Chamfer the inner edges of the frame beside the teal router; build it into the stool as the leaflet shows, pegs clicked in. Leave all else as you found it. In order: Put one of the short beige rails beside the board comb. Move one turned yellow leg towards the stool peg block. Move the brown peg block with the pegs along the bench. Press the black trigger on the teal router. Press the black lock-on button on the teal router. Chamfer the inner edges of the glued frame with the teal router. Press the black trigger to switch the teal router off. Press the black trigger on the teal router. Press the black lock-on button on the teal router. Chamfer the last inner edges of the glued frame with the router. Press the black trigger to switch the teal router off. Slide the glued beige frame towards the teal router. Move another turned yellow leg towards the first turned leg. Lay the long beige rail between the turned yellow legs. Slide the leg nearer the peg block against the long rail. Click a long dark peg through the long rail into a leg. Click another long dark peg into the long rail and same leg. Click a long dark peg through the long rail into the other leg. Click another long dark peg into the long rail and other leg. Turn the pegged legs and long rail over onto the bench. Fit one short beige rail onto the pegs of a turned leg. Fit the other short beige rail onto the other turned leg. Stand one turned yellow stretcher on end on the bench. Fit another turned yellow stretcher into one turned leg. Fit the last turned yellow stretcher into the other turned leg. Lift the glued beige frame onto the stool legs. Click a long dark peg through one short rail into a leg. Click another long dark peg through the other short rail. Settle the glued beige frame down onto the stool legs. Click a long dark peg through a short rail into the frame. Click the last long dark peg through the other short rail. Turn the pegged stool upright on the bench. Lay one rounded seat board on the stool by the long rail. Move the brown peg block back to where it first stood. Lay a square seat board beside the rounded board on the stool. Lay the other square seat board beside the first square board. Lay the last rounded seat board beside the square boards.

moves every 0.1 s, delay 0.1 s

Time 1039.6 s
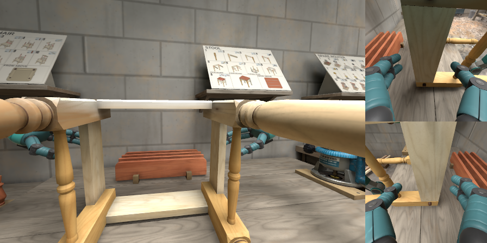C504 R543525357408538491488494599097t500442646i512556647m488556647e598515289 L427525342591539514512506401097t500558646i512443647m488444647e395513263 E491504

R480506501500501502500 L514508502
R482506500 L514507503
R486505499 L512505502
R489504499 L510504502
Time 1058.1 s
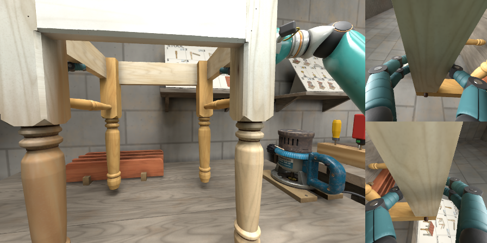C505 R532458344403499524501400501063t500454645i512533646m488534646e596518287 L438460333586500551501600498063t500547645i512466646m488466646e396519257 E491504

B500498500
B500498500
hold
B500499500
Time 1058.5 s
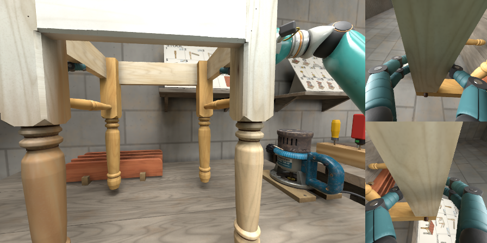C505 R532458344403499524501400501063t500454645i512533646m488534646e597518287 L438460333586500551501600498063t500547645i512466646m488466646e396519257 E491504

B500499500
hold
hold
B500499500
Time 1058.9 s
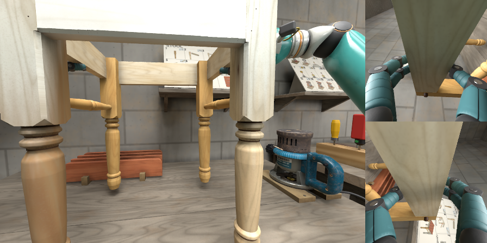C505 R532458344403499524501400501063t500454645i512533646m488534646e597518287 L438460333586500551501600498063t500547645i512466646m488466646e396519257 E491504

B499497500
B499495500
B500494500
B500492500
